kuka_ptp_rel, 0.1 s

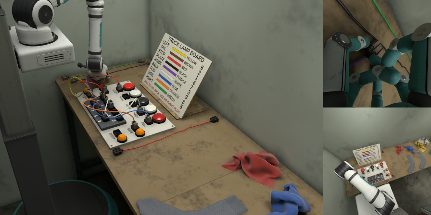R joints -33 72 118 -30 -58 66, 401 346 25, 30 70 -65, 95 -20 23, 28, tips 0 -35 147, 25 -10 108, -4 -6 133, -14 20 146, 20 6 93. Torso joints 876. Base. Camera -132 -1307 894, 42 73 -54, 87 -49 1

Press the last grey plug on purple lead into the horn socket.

PTP_REL {A1 -0.44, A2 0.42, A3 0.14, A4 1.40, A5 -1.12, A6 0.11}
GRIP(29.0)
